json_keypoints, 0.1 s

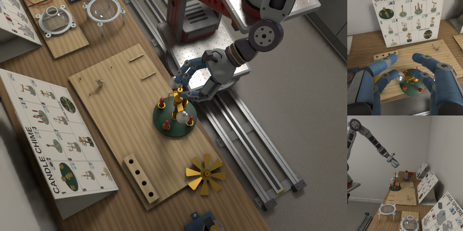R 558 -485 304, -5 -75 -66, -100 7 -1, 28, tips 18 -22 147, 18 22 147, -18 22 146, -18 -22 146. Base. Camera 928 -747 1143, -34 22 -92, 39 92 7
{"arm": {"points": [563.3, -395.1, 383.1, 581.4, -486.6, 303.9, 533.6, -483.3, 303.7], "thumb": [18.2, -22.1, 146.7], "index": [18.4, 21.8, 146.6], "middle": [-18.4, 21.8, 146.5], "ring": [-18.4, -22.2, 146.3]}, "base": [0.0, 0.0, 0.000]}

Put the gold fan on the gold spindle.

{"arm": {"points": [618.1, -389.8, 385.5, 644.9, -480.5, 307.9, 597.2, -482.1, 308.0], "thumb": [18.2, -22.6, 146.7], "index": [18.4, 21.7, 146.6], "middle": [-18.4, 22.0, 146.4], "ring": [-18.4, -22.3, 146.2]}, "base": [-0.1, 0.0, 0.000]}
